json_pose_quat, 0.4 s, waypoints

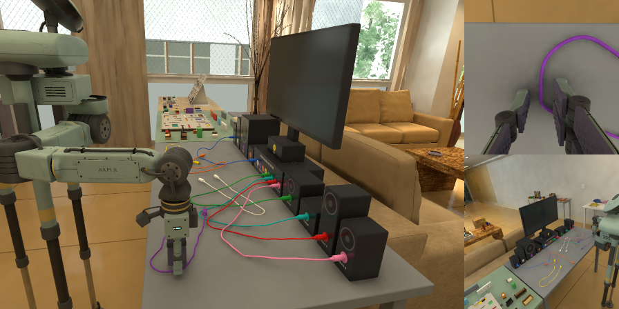R 498 -481 25, 0 0 -100, 0 100 0, 26. Base. Camera 481 -1053 487, 23 92 -32, 97 -23 4
{"arm": {"position": [0.498, -0.481, 0.025], "rotation": [0.000, 0.000, -1.000, 0.001], "gripper": 0.026}, "base": [0.000, 0.000, 0.000]}

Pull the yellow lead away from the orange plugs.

{"arm": {"position": [0.499, -0.479, 0.038]}}
